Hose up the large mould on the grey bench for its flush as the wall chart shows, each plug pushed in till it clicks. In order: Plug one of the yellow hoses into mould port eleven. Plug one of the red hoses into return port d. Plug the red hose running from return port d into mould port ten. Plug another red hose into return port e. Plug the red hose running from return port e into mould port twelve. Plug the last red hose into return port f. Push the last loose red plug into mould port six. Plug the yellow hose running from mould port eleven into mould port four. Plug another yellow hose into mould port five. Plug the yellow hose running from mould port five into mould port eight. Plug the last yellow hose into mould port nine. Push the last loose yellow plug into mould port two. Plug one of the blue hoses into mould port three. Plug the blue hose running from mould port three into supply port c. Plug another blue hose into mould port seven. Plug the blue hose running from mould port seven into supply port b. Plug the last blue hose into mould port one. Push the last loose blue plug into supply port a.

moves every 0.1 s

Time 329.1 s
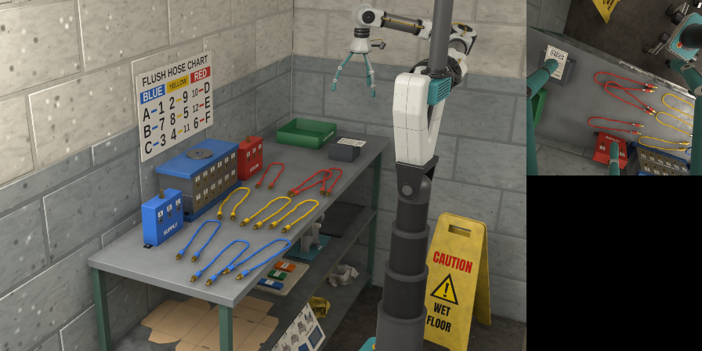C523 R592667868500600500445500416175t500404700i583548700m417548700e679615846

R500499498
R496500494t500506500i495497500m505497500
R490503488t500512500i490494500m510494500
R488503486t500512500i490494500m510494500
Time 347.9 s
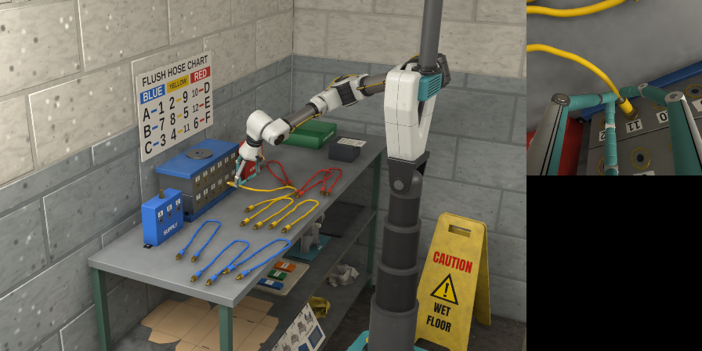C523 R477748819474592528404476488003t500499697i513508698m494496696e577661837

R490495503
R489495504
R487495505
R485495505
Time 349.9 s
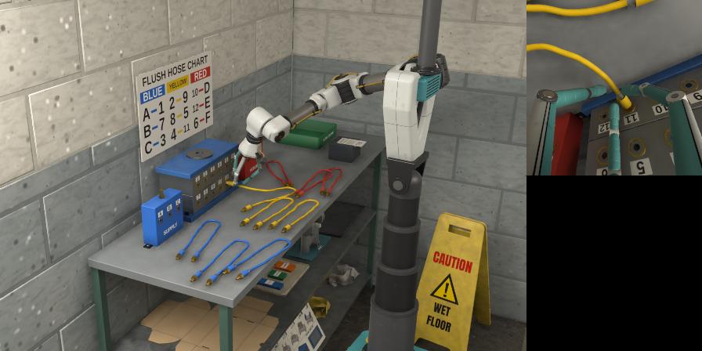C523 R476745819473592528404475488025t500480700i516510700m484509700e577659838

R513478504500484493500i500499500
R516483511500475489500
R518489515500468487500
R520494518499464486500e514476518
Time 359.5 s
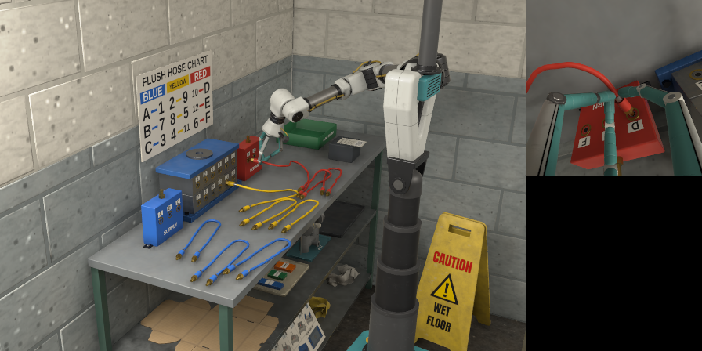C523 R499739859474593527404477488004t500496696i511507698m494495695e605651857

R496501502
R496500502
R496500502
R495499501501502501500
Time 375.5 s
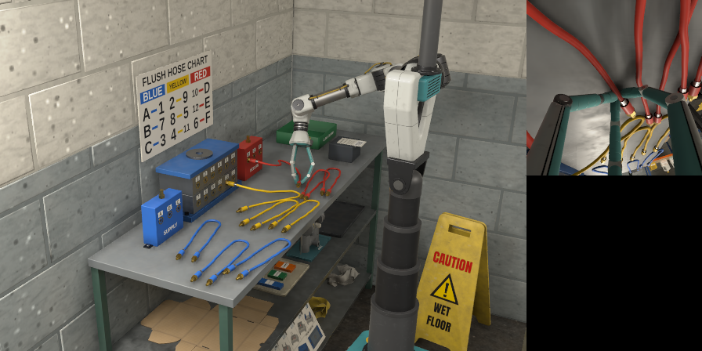C523 R534759852493588452542459419002t500500698i512511699m496504702e617653860

Rt500517493e493500498
hold
Rt500520491i473480487m531480482
Rt500524489i468478484m536477478
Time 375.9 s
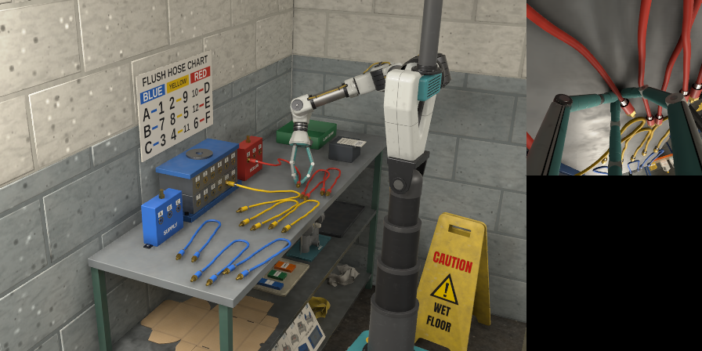C523 R534759853493588452542459419002t500501698i512511699m496504701e616653859

Rt500527486i464475481m540475474
Rt500531484i460473477m544473470
Rt500534481i456470473m548470465
hold
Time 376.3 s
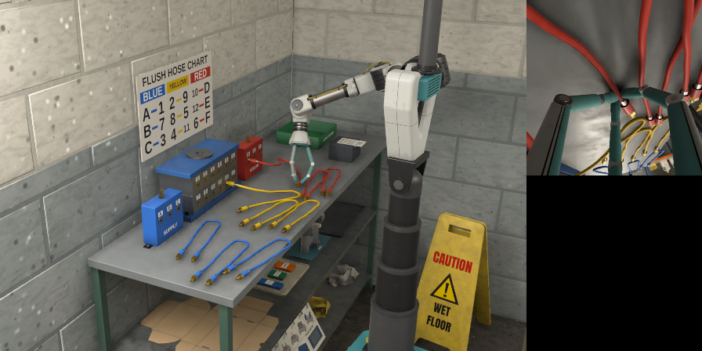C523 R534759853493588452542459419003t500501697i512511699m496504701e616653859

Rt500519490i469478484m532479479
Rt500495499i490490496m505495493
Rt500481502i503498501m489504498
Rt500480502i505499501m487507498
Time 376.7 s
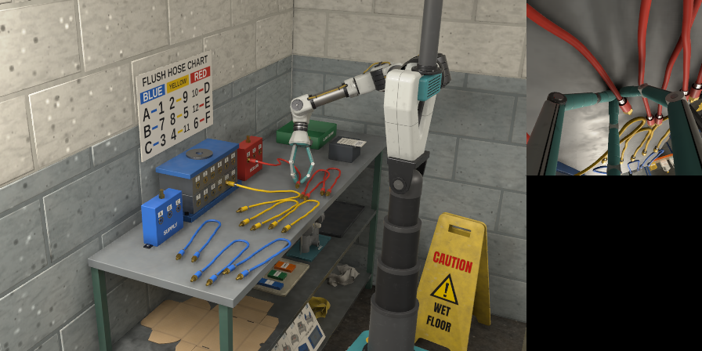C523 R534759853493588452542459419005t500496697i513508698m493503699e616653859

Rt500480503i504501502m488508500
Rt500481504i504501501m495503501
Rt500481505
Rt500480505
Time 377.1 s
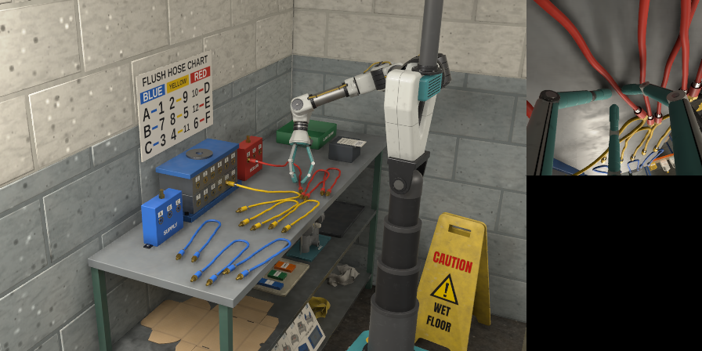C523 R534758853493588452542459419021t500489696i518509700m483510700e616652859

Rt500479505i499500500m501499500
Rt500478506
Rt500478506
Rt500477506
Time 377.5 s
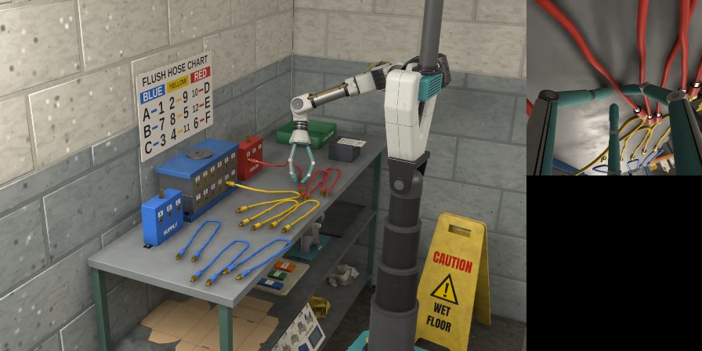C523 R534758853493588452542459419022t500486697i517509700m484509699e616652859

Rt500476506
Ri499500500
hold
hold
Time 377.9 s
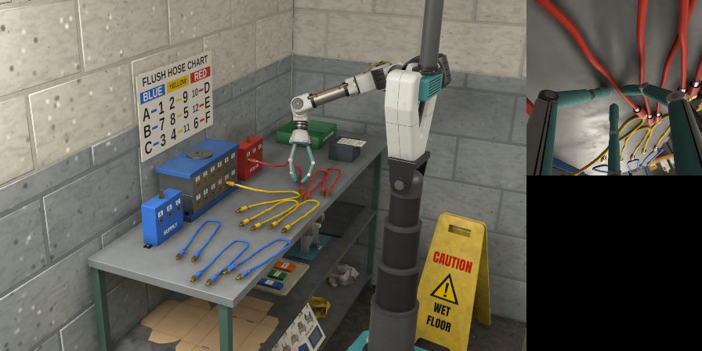C523 R534758853493588452542459419022t500486698i516509700m484509699e616652859

R501504498505501499500
R502502494509501498500
R503500488515501498500t500476506
R504498483519501497500
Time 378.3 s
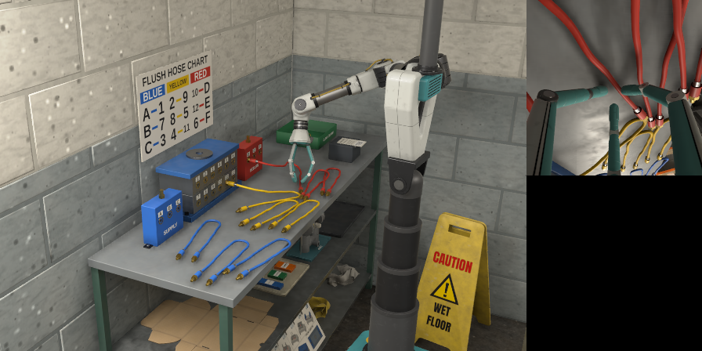C523 R534757852494591460541465416024t500482699i516509700m484509699e618650860

R505497480521501497500
R505496478522501498500t500483503
R505495478523501498500t500488502
R504494478522501498500t500495501
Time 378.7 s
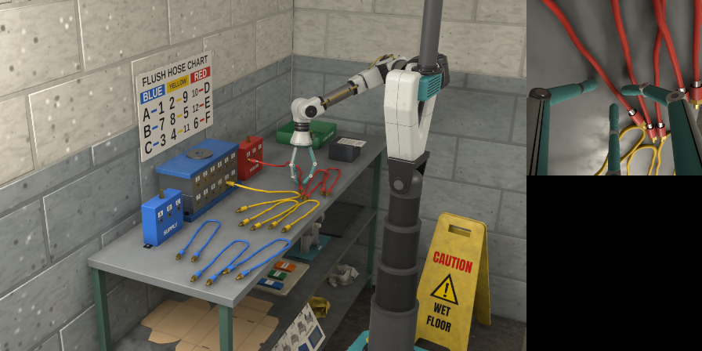C523 R536756847498599486539488409036t500463703i516510700m484509699e621646862

R503492480519501499500t500504499
R502492483516501499500t500515497e494495500
Rt500516497
R501497493
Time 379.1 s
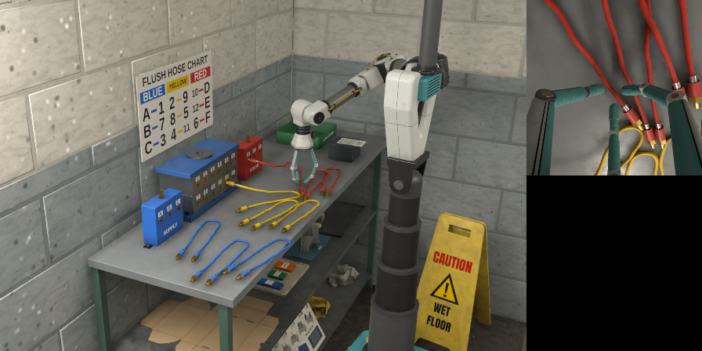C523 R536755844499600502538503408026t500479700i516510700m484509699e619645862

R500498496502500500500t500505499
hold
hold
hold
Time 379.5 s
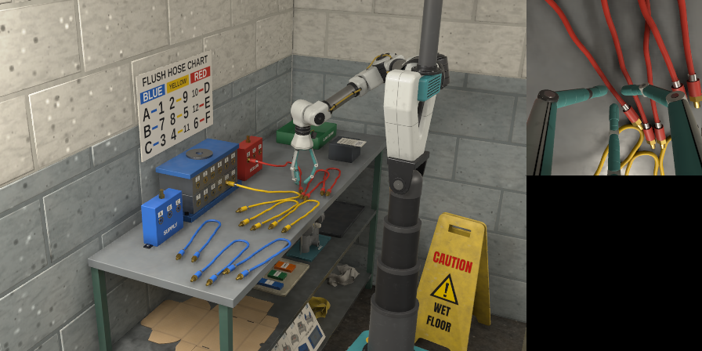C523 R536754844499600503538504408024t500481700i516510700m484509699e619645862

R501500499t500503500i497498500m503499500
Rt500505500i495497500m504498500
R501501500t500505500m504498500
R501501500t500505500i495497500m504498500
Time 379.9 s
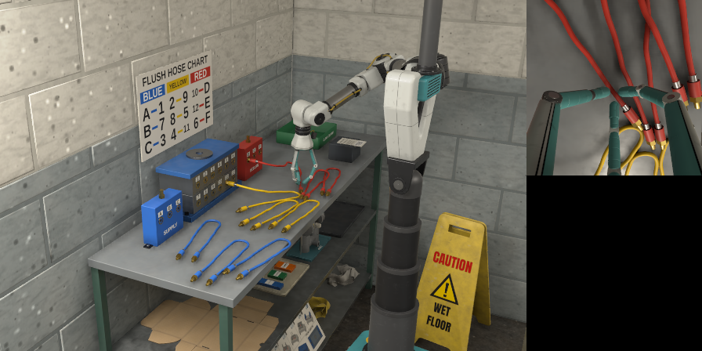C523 R536755844499600503538504408016t500486700i512507700m487507699e619645862

Rt500505500i495497500m504498500
R501500499t500505500i495497500m504498500
Rt500505500i495497500m504497500
Rt500505500i495497500m504497500
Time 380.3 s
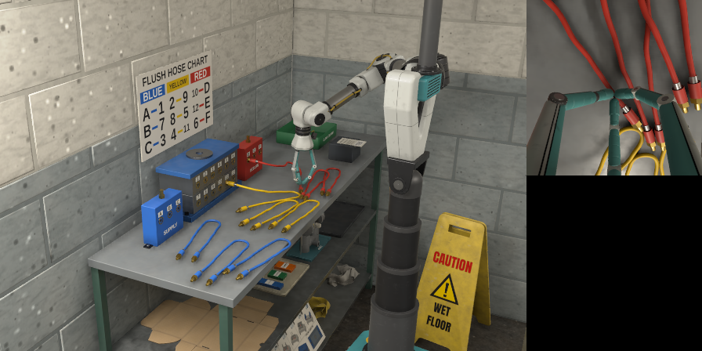C523 R537755844499600503538504408004t500492700i506504700m492505699e619645862

Rt500505500m504497500
Rm505498500
Rt500504499i495497498m504498499
Rt500506497i492494496m507496497
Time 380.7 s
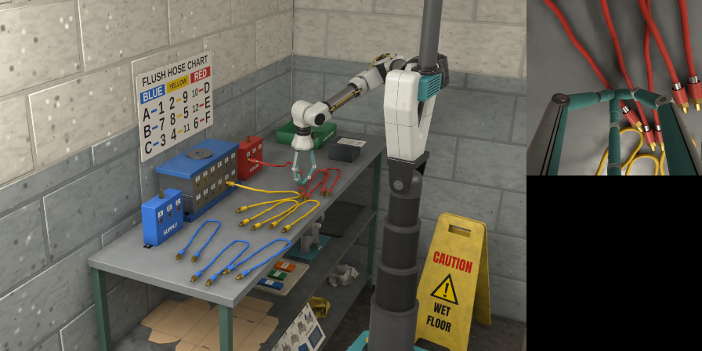C523 R537755844499600503538504408000t500495700i505503701m494503700e619645862

hold
Rt500506498i492495497
hold
hold
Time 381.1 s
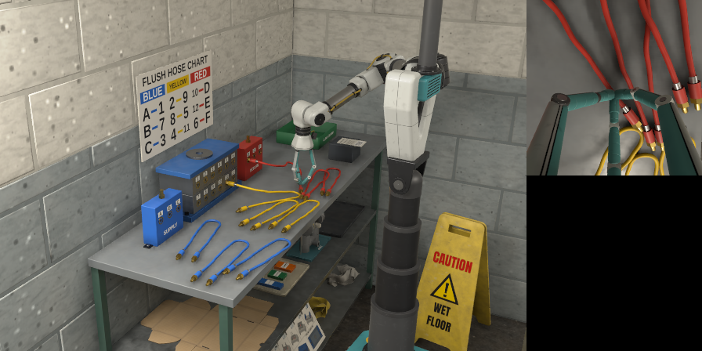C523 R537755844499600503538504408000t500495700i504503700m495503700e619645862

R500498498497499500500t500504498i494496497m505497498
R499497496493498500500t500497499i501500498m499501499
R497494493486496501500t500490500i508504499m492504500
R496492491480495501500t500488500i511506500m490506500
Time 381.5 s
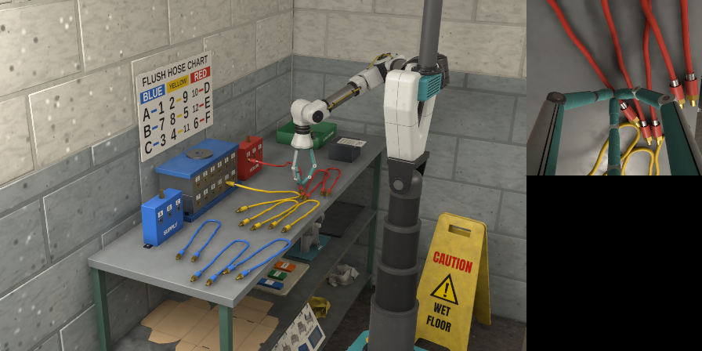C523 R536755843499600497540497408003t500491699i506504699m493504699e619645862

R496491489476494502500
R495491489475494502500
R496492490478494502500
R496495491483495502500
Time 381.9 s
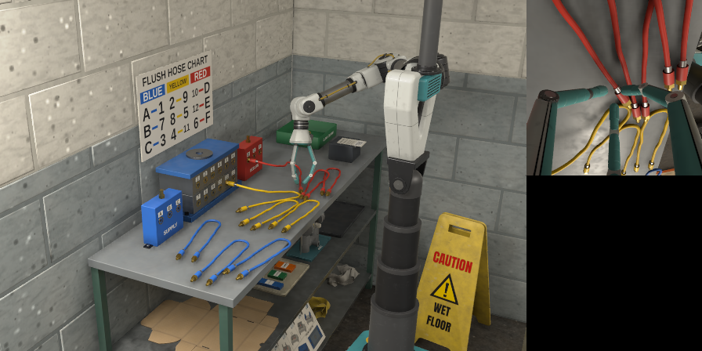C523 R535752838498595469547473416023t500482700i515509700m484509700e620645862

R499503493
R500511496495499501500
R501515498
R502515498
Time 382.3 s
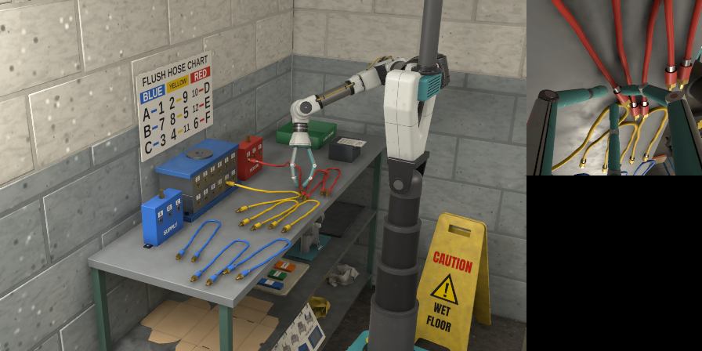C523 R535755836498593462549468419023t500482700i515509700m484509700e620648861

R502510498
hold
hold
hold
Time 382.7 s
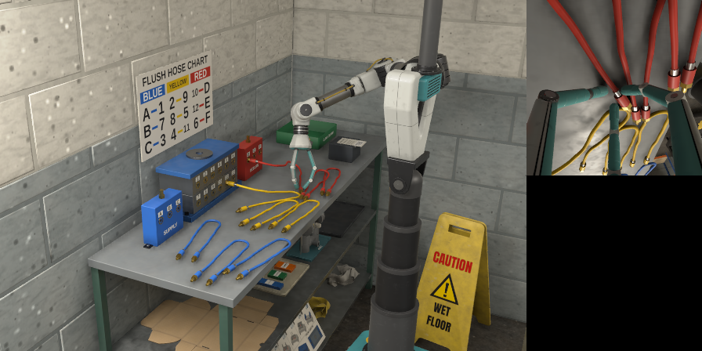C523 R535757836497593463549469419023t500483699i516509700m484509700e619649861

hold
R502504498t500500501i498499500m502499500
R503506498t500504501i495497500m505497500
R503507498
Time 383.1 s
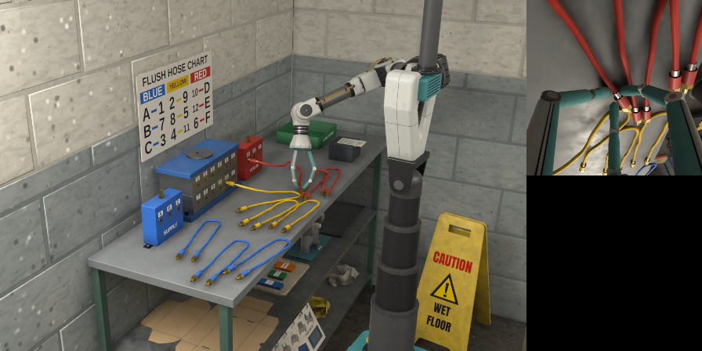C523 R535758837497593463549469418016t500488699i514508700m487507700e620649861

R503507498t500504501i500500499m505497500
Rt500503500m501500499
R503506497t500503501i501500499
Rt500502501
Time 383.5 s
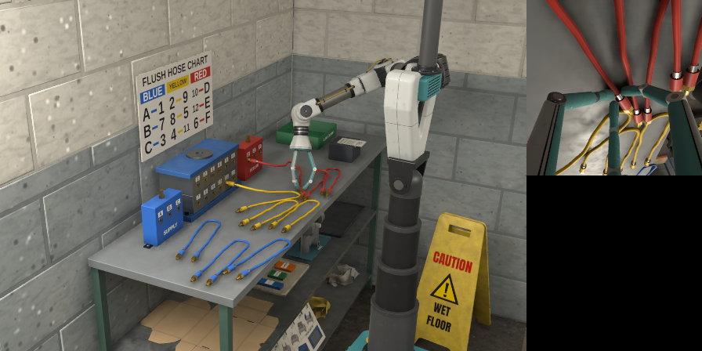C523 R535758837497593463549469418012t500494698i515510699m488507699e619649861

Rt500509496i483489493m518490493
Rt500522489i466478483m535480482
Rt500533482i453470471m546474471
Rt500532483m541478474
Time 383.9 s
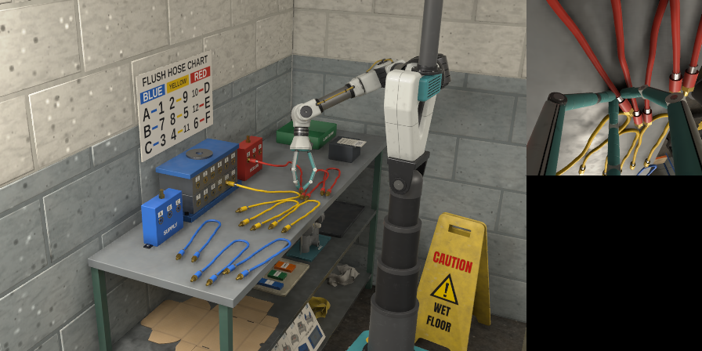C523 R535759837497593463549469419003t500497697i511510698m495501696e619650861

Ri456471473
hold
hold
hold
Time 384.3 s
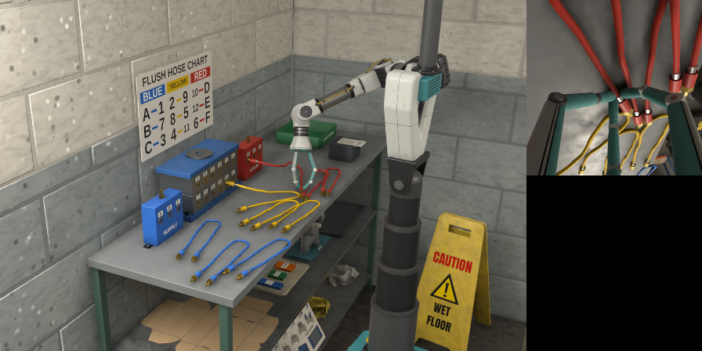C523 R535759837498593463549468419003t500497697i511510698m495501696e619650861

hold
hold
hold
hold
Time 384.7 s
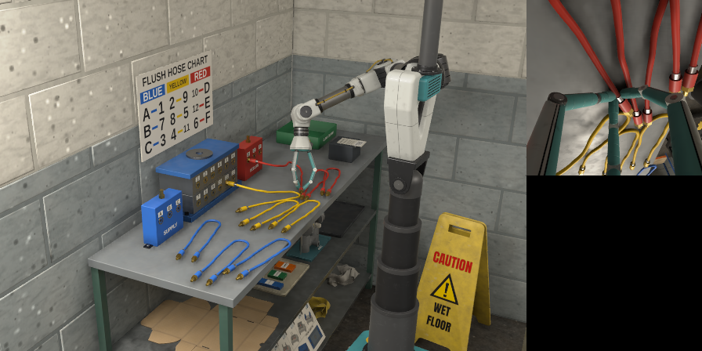C523 R535759837498593462549468419003t500497697i511510698m495501696e619650861

hold
hold
R502489497501504499500e504491503
R502474497503509498500
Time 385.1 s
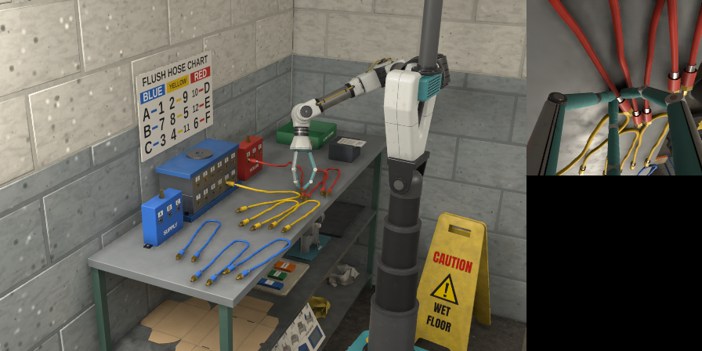C523 R535759836498593463548468418002t500497697i511510698m495501696e619649861

R500454497505515497500t500529485i459473476m537480477
R497441495507521496500t500521490i468478483m529485484
R489440489508528495500i469479484m528485485
R478447482509534494500t500523489i466477482m531484483
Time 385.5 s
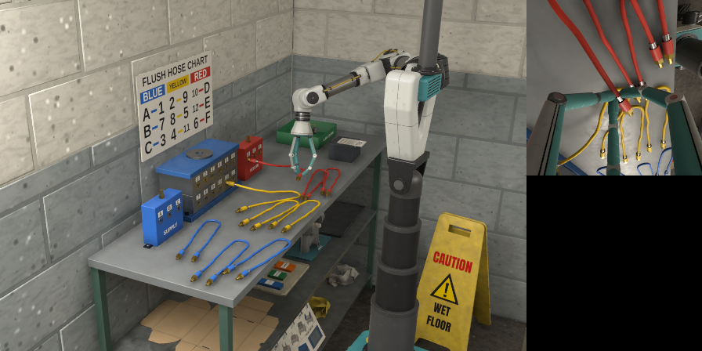C523 R533741835494596471524473407003t500496697i511509698m495501697e624641863

R467462474510539495500t500527487i462475479m535482480e480483499
R458475469510541496500t500530485i458473475m539479476
R453486466510543498500t500529485i459474476m537480477
R450493465509543499500t500522490i468479483m529485484
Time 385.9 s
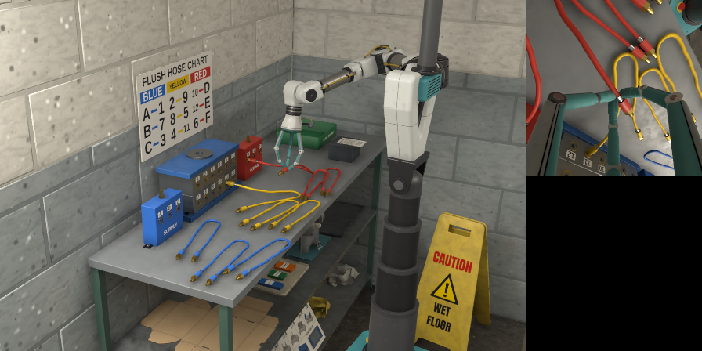C523 R520734827489598486479484403003t500496697i511509698m495501696e615637862

R449496464508543501500t500521490i468479484m528485485
R448497463508544503500
R448498463507544505500
R448498463507544507500e447513472
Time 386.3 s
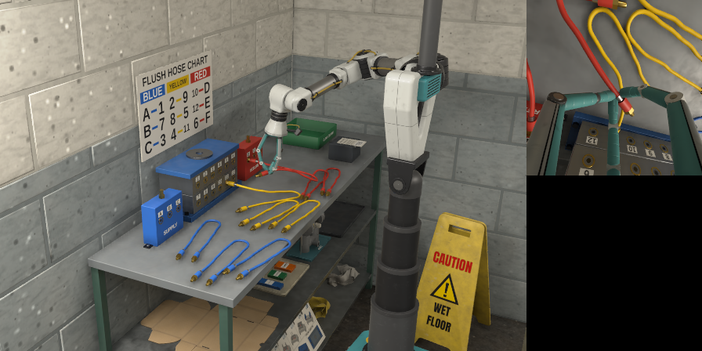C523 R505733819484599500442490419003t500496697i512508698m495501697e597640856

R448498463506543509500e447514468
R449500463506543510500e447517463
R451506464505542512500e451522460
R454513467505541513500t500524489i465479482m531484483e455527457
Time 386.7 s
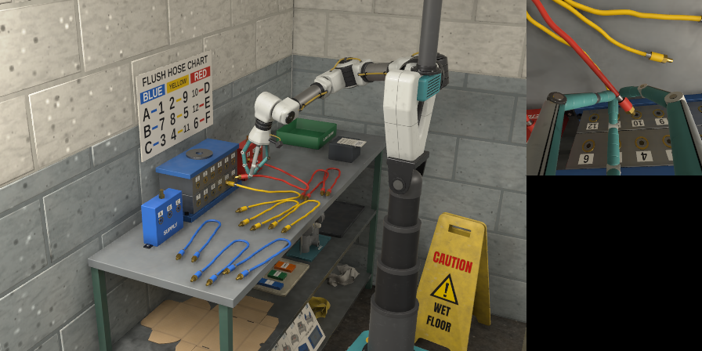C523 R485734808478596517410486459003t500496697i512508698m495501697e579645845

R465528475504535512500e468532462
R477540484503527511500t500527487i461477479m535482480e479535468
R484538494501517508500t500530485i457474475m539479476
R486528501501510505500t500532483i455473473m540478474
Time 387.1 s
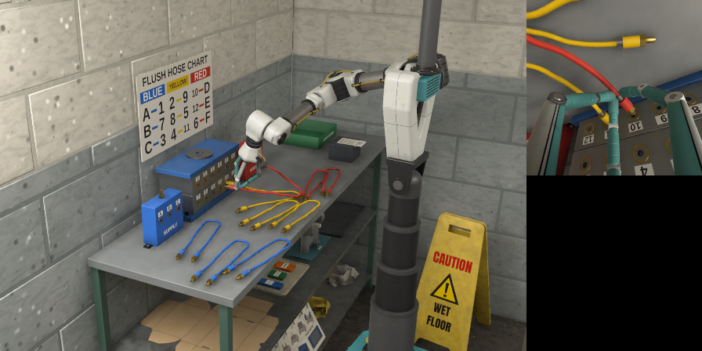C523 R477745804474593527404478486003t500496697i512508698m496501697e570655834

R490514502
Rt500529486i459475477m536481478
Rt500525488i463478480m532483481
R500500499t500529486i459475477m536481478
